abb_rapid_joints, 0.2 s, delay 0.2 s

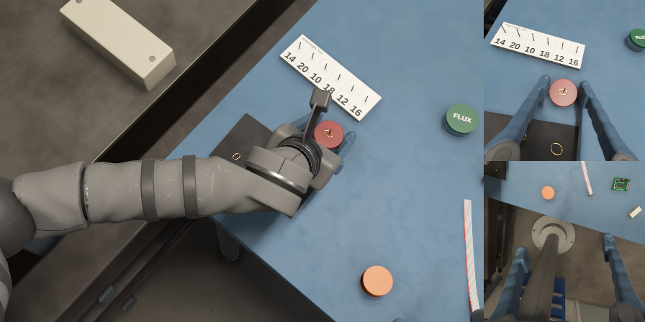R joints 114 38 -96 121 -104 107 -145, 400 -115 1088, 0 0 -100, 22 -98 0, 124. L joints 53 32 -73 96 41 -72 80, 672 108 825, 70 -12 -71, -17 -98 0, 48. Camera 301 82 1653, 30 15 -94, 45 -89 0
T_ROB_R: MoveAbsJ [113.5,37.7,-95.6,121.0,-103.6,107.0,-144.6], vmax, fine, tool0;
T_ROB_R: g_MoveTo 124.0;
T_ROB_L: MoveAbsJ [52.8,32.1,-73.0,95.6,41.4,-72.1,79.5], vmax, fine, tool0;
T_ROB_L: g_MoveTo 48.2;

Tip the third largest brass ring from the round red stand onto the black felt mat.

T_ROB_L: MoveAbsJ [49.5,39.3,-65.1,103.7,47.8,-69.9,92.9], vmax, fine, tool0;
T_ROB_L: g_MoveTo 36.0;
